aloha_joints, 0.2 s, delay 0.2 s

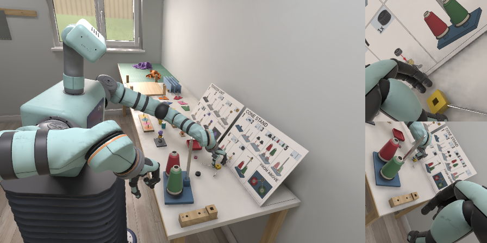R joints 75 132 -58 131 155 -62 -15, 331 -336 312, 0 0 -100, 69 72 0, 18, tips 13 18 104, 13 61 105, 5 37 62. L joints 67 28 -59 67 56 -94 109, 644 140 24, 0 0 -100, -88 -48 0, 44, tips 13 -11 105, 20 -68 105, 5 -68 105. Torso joints 235. Base. Camera 376 -724 701, 7 89 -46, 100 -3 8
[1.178, 0.491, -1.026, 1.168, 0.974, -1.636, 1.910, 0.55, 0.013, -0.011, 0.105, 0.020, -0.068, 0.105, 0.005, -0.068, 0.105, 1.305, 2.297, -1.018, 2.288, 2.705, -1.076, -0.257, 0.22, 0.013, 0.018, 0.104, 0.013, 0.061, 0.105, 0.005, 0.037, 0.062, 0.235, 0.000, 0.000, 0.000]

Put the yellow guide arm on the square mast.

[1.170, 0.482, -1.033, 1.148, 0.955, -1.608, 1.903, 0.55, 0.013, -0.011, 0.105, 0.020, -0.067, 0.105, 0.005, -0.068, 0.105, 1.306, 2.297, -1.018, 2.288, 2.705, -1.076, -0.257, 0.23, 0.013, 0.019, 0.104, 0.013, 0.061, 0.105, 0.005, 0.037, 0.062, 0.235, 0.000, 0.000, 0.000]
